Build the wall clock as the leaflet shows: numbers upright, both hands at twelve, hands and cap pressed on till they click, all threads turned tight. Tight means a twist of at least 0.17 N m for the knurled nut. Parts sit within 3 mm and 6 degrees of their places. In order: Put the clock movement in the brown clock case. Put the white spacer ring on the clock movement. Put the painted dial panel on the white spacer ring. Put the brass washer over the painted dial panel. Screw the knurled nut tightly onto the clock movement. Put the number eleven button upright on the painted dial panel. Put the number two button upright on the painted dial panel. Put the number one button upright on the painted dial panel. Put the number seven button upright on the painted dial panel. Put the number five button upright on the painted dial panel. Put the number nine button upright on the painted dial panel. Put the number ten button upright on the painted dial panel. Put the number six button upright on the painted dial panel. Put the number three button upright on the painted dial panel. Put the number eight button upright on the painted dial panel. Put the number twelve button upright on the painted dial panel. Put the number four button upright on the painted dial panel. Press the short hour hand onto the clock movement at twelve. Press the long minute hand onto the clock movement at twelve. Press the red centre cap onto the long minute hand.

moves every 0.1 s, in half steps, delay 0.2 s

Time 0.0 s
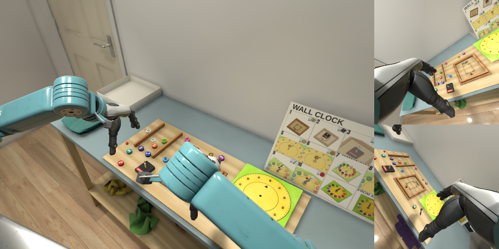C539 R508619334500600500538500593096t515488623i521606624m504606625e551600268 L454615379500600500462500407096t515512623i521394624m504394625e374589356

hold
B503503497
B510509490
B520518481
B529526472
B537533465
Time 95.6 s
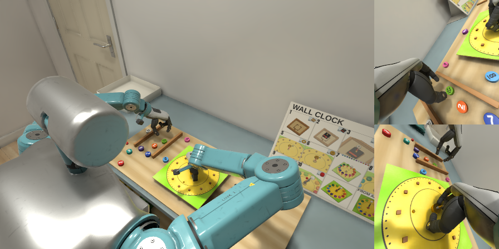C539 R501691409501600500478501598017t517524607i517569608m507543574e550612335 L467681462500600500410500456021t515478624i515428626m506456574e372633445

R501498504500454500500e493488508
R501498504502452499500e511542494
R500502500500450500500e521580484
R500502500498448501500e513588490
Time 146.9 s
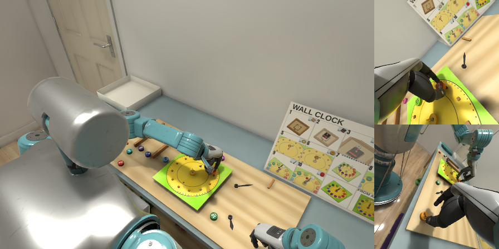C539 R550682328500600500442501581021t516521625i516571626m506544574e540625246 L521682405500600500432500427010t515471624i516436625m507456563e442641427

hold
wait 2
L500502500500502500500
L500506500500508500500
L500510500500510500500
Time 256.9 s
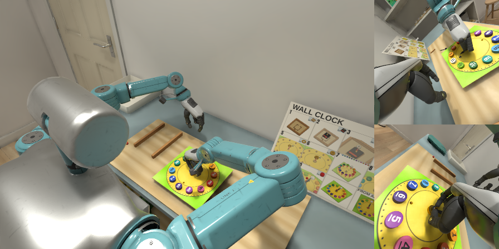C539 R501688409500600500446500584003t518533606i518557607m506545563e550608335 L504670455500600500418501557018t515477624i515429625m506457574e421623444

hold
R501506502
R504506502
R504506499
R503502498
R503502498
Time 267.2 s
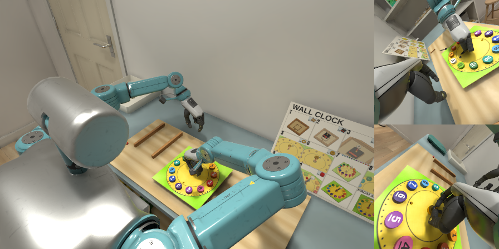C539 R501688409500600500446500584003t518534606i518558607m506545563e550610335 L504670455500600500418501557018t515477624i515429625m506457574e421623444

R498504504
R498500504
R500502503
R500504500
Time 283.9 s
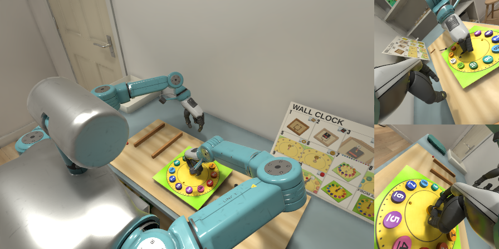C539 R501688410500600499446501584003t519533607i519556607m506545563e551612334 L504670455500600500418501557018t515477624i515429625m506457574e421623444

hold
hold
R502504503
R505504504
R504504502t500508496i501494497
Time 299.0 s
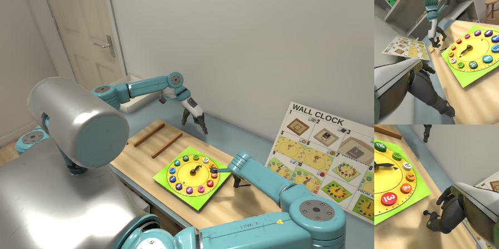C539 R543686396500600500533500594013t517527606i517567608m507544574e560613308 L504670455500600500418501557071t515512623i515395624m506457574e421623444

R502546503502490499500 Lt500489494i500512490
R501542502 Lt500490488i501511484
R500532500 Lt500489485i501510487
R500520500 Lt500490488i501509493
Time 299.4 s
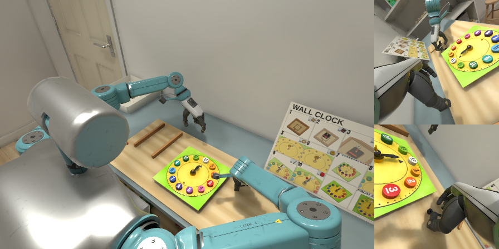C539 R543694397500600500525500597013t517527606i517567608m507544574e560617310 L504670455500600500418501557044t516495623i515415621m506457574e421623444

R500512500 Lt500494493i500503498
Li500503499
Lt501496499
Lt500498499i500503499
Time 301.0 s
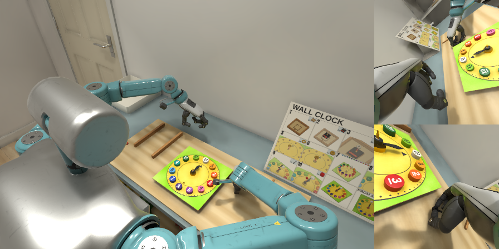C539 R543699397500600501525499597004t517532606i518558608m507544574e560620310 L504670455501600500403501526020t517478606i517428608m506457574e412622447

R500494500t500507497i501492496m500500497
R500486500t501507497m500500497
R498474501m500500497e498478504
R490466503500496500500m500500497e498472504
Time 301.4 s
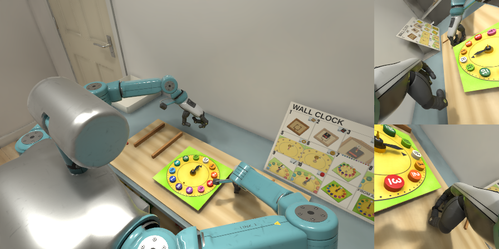C539 R543698397500600500525500597002t518534606i518558608m507544570e560620310 L504670455500600500403501525020t517478606i517428608m506457574e412622447

R469462509499482498500
R445462514497470500500m500500497
R417464524498456501500
R396468529501444502500m500500497
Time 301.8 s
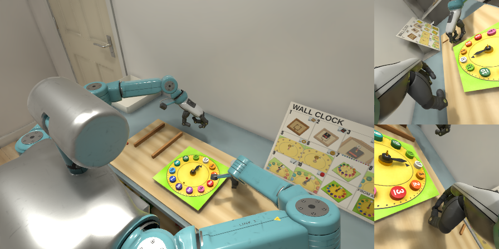C539 R539691398501600500516500599002t518534606i518558608m507544567e559615311 L504670455500600500403501525020t517478606i517428608m506457574e412622447

R388474531501438502500e478466560
R389480530498438501500
R404486526500448500500
R423492522501458502500
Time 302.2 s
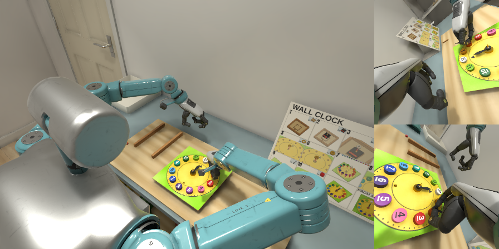C539 R517685404500600500476500597002t518534606i518558608m507544564e556609320 L504670455500600500403500525020t517478606i517428608m506457574e412622447

R447496513501470502500
R467496510500482500500
R484498505500492500500
hold
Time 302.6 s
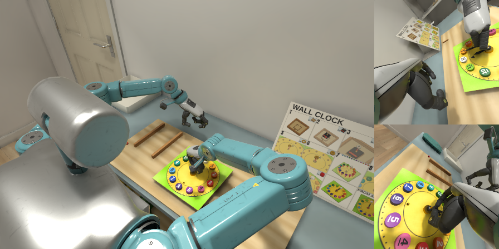C539 R502683408500600500450500587002t518534606i518558608m507544563e551607331 L504670455500600500403500525020t517478606i517428608m506457574e412622447

hold
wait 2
R500502500
R502506499498498501500
R502510499
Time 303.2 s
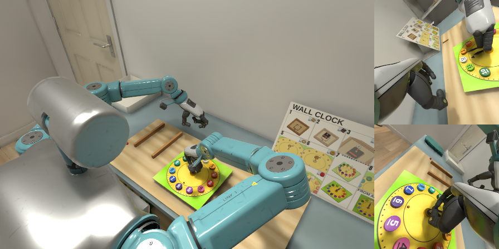C539 R501683409500600500448500585002t518534606i518558608m507544563e551607333 L504670455500600500403501525020t517478606i517428608m506457574e412622447

R503512500
R500512500
R499512498
R500512500
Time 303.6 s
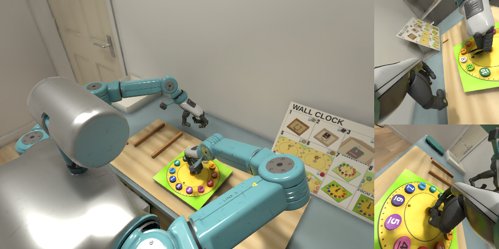C539 R501685409499600499447500585002t518534606i518558608m507544563e551609333 L504670455500600500403501525020t517478606i517428608m506457574e412622447

R500510500
hold
Rt499507497i502491496m500501499
hold
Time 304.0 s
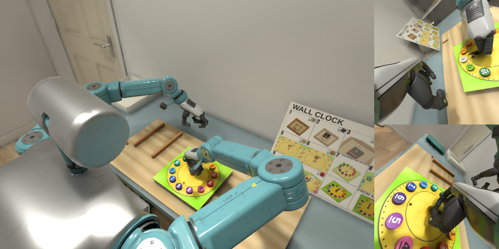C539 R501687409499600499447500585002t518534606i518558608m507544563e551610333 L504670455500600500403501525020t517478606i517428608m506457574e412622447

hold
hold
Rt501508496i501490494
Rt502514493i503485490m500500501
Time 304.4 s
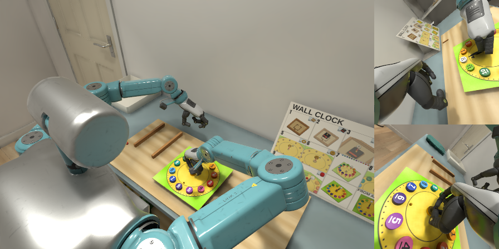C539 R501687409499600500447500585003t517534606i519558608m507545563e551610333 L504670455500600500403501525020t517478606i517428608m506457574e412622447

Rt502517491i503482488
Rt502518490i504481488
hold
Rm500500499
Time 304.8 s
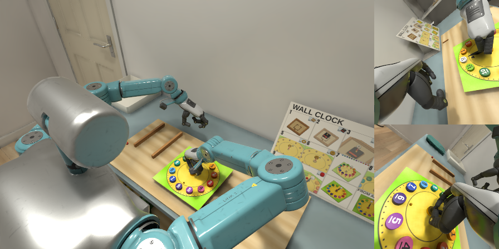C539 R501687409499600500447500585003t517534606i518558608m507545563e551610333 L504670455500600500403501525020t517478606i517428608m506457574e412622447

hold
hold
R502504499500514500500
R502504499500524500500e494482505
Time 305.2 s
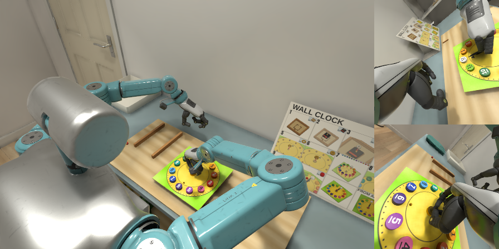C539 R501687409499600500447500585002t517534606i519558609m507545563e551610333 L504670455500600500403501525020t517478606i517428608m506457574e412622447

R502502499500518500500
hold
hold
hold
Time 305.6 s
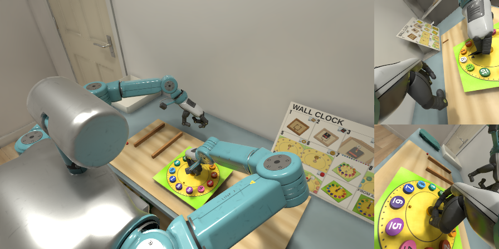C539 R501687409499600500457500590002t517534606i519558609m507545563e550608334 L504670455501600500403501525020t517478606i517428608m506457574e412622447

hold
R502504499499506498500
R502504499499512498500
hold
R502502499500504500500
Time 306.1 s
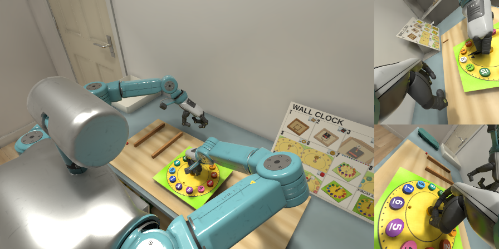C539 R501687408499600500459500591002t517534606i519558609m507545563e550608334 L504670455500600500403501525020t517478606i517428608m506457574e412622447

hold
hold
hold
R500506500
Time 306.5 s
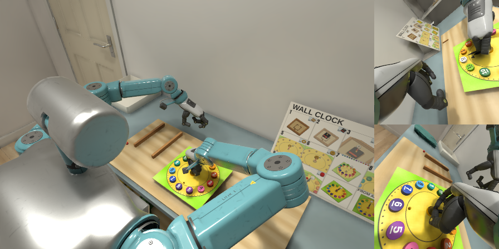C539 R501687408500600500463500593002t517534606i519558609m507545563e550608334 L504670455500600500403501525020t517478606i517428608m506457574e412622447

R500510500
R500512500
R502516499
R502520499
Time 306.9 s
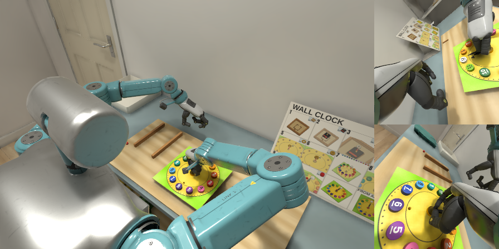C539 R501687409500600500463500593002t517534606i519558609m507545563e550608334 L504670455501600500403501525020t517478606i517428608m506457574e412622447

R502520499
R502520499
hold
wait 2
R502512499
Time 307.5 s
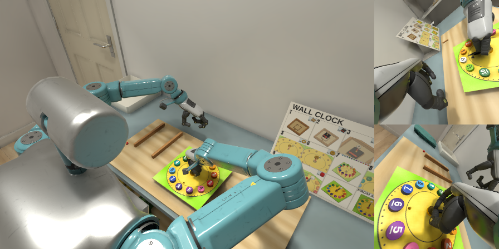C539 R501687409500600501463499593003t517534606i519558608m507545563e550609334 L504670455500600500403501525020t517478606i517428608m506457574e412622447

R502506499
R502500499
R502498499
hold
hold
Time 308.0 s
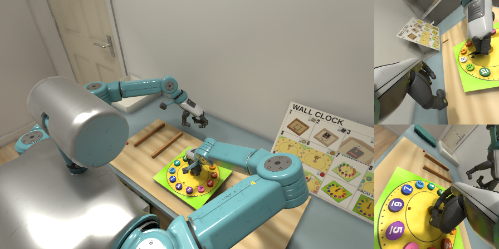C539 R501687409500600500463500593002t517534607i519557609m507545563e550608334 L504670455500600500403501525020t517478606i517428608m506457574e412622447

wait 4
Rt502510495i502490494
Rt500499500i500499500
Ri500501500
Rt499498500i499502500
R500500500t500497501i500502500
Rt500497500i500503500
Rt500495500i499508499m500499504
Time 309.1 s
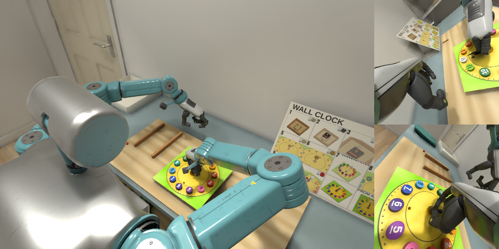C539 R501687408500600500463500593004t517533607i519559609m507545563e550608333 L504670455500600500403501525020t517478606i517428608m506457574e412622447

Rt501497499i499506498m500498507
Ri499503499m500499508
Rt501500500m500500506
Rm500500505
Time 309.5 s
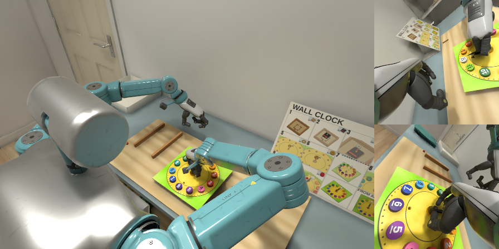C539 R501687408500600500463500593012t517528607i518566608m507544566e550608334 L504670455500600500403501525020t517478606i517428608m506457574e412622447

hold
hold
R500492500 L488502501500496500500t500495500i500505500
R502482499 L472504504500494500500
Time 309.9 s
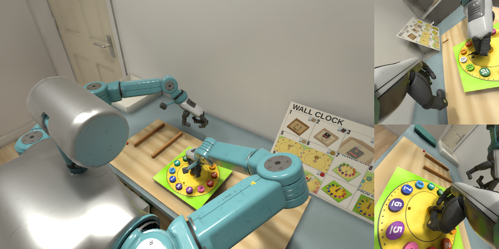C539 R501687409500600500463500593012t517528607i518566608m507543573e550608334 L504670455500600500403501525020t517478606i517428608m506457574e412622447

R509470493500502500500 L452506507500492500500i500505500e446492512
R521462484500504500500e508470471 L435508507500488500500i500502500
R538460468500508500500e515466451 L413512509500484500500t500499500
R553460454500514500500 L395514511500480500500t500501500i500503499m500500499
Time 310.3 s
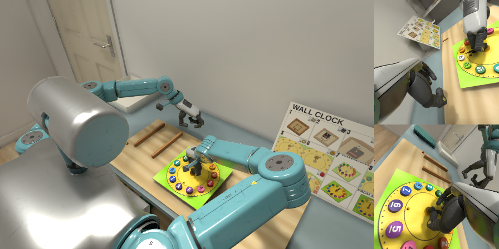C539 R502683408500600500463500593012t517528607i518566608m507543574e551606332 L498671456501600500402501522014t517474606i517433608m506457574e405621448

R572464442500518500500 L386516512498478501500t500501500i500501500m500499500
R586466431500520500500 L386518512498480501500t500499499i500502499
R591470425498520501500e518494385 L386520512498480501500t500499500i500499500m500500501
R591474425497522500500e510500386 L387520511498478501500
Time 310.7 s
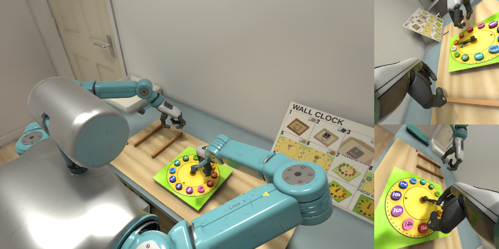C539 R513675399500600501472499596012t517528607i518566608m507543574e555601317 L477673458501600500400501508013t517473606i517435608m506457574e383620449

R592476426499522498500e506524384 L386520512498478501500
R594480425497522500500e500538386 L386524512498480501500
R595480424498522501500e489536395 L389522513500480500500
R591484425499522498500e482530405 L390524512500480500500
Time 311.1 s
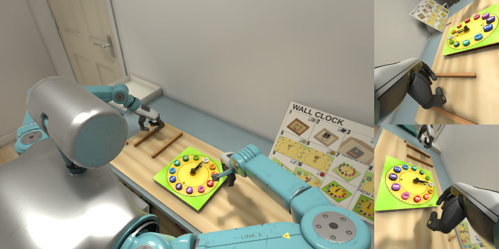C539 R533669383500600501487499599012t517528607i518566608m507543574e558603292 L453678460501600500400501492012t517472606i517434608m506457575e359622442

R579488436499518498500 L406526509498482501500
R565490450497514500500 L426524509500486503500
R546494465497510500500 L454522505500492503500
R530498477499508498500 L475518504498496501500
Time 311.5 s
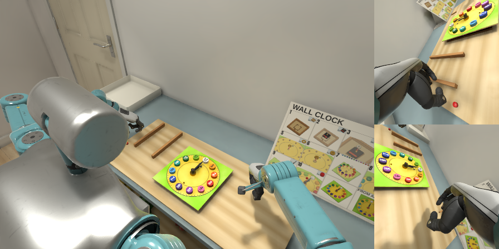C539 R551665368500600501503499600012t517528607i518566608m507543574e555610272 L430683463501600500403501477012t517472606i517434608m506457575e341622430

R515498491 L490510503500498500500
L497504502
R500500500
L500500500
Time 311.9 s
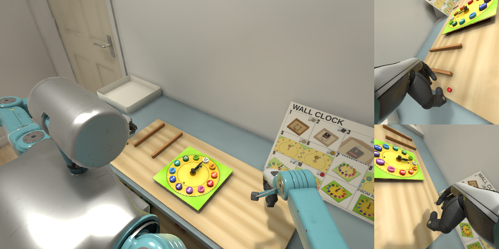C539 R558664362500600500508500600012t517528607i518566608m507543574e554613266 L423686464501600500404500473012t517472606i517434608m506457575e338622426

hold
hold
L499514498
L498528494
L498540494
